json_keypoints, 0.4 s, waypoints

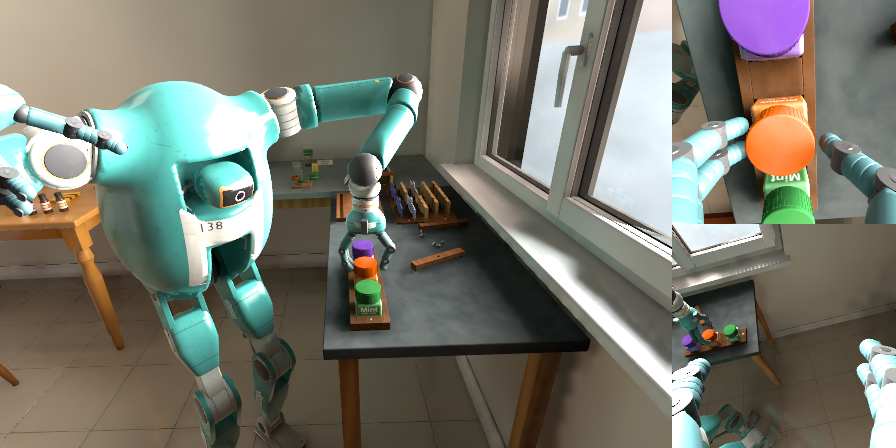R 319 -265 427, 57 52 -64, 59 -80 -13, 126, tips 0 -75 146, 12 74 147, -12 74 147. L 340 231 74, 0 0 -100, 80 59 0, 61, tips 0 40 145, 12 -39 147, -12 -38 147. Base. Camera 828 -333 523, -66 63 -41, 71 70 -5
{"right": {"points": [250.5, -326.9, 503.7, 275.8, -206.4, 436.1, 361.7, -323.2, 417.8], "thumb": [0.0, -74.9, 145.6], "index": [11.5, 73.6, 146.7], "middle": [-11.5, 73.6, 146.7]}, "left": {"points": [339.4, 231.2, 194.4, 372.2, 255.4, 74.5, 307.0, 207.3, 74.3], "thumb": [0.0, 39.7, 145.4], "index": [11.5, -38.6, 147.0], "middle": [-11.5, -38.1, 146.6]}, "base": [0.0, 0.0, 0.000]}

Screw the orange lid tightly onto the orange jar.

{"right": {"points": [250.5, -326.9, 503.9, 275.8, -206.3, 436.4, 361.6, -323.1, 418.1]}, "left": {"points": [338.1, 232.0, 194.6, 352.2, 270.6, 74.7, 324.3, 193.8, 74.5], "thumb": [0.0, 40.1, 145.4], "index": [11.5, -39.2, 147.0], "middle": [-11.5, -38.6, 146.7]}}
